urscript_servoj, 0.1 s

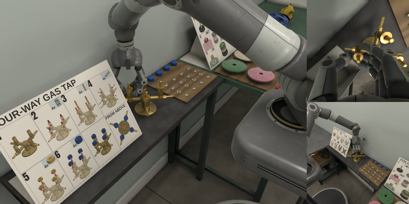R joints -39 51 -51 97 -115 -66 -60, 634 26 113, 0 0 -100, -67 -74 0, 24, tips 0 -24 175, 30 18 177, 0 24 178, -30 19 176. Torso joints 756. Base. Camera 8 666 727, 49 -62 -61, -79 -62 0
servoj([-0.6741, 0.8874, -0.8945, 1.6938, -2.0133, -1.1498, -1.0500])
rq_move(214)
set_thumb([0.000, -0.024, 0.175])
set_index([0.030, 0.018, 0.177])
set_middle([0.000, 0.024, 0.178])
set_ring([-0.030, 0.019, 0.176])
set_torso([0.756])
set_base([0.000, 0.000, 0.0000])

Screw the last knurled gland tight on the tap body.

servoj([-0.6769, 0.8866, -0.8997, 1.6981, -2.0096, -1.1514, -1.0188])
rq_move(239)
set_thumb([0.000, -0.015, 0.173])
set_index([0.030, 0.018, 0.176])
set_middle([0.000, 0.017, 0.176])
set_ring([-0.030, 0.019, 0.177])
set_base([0.000, 0.000, -0.0001])
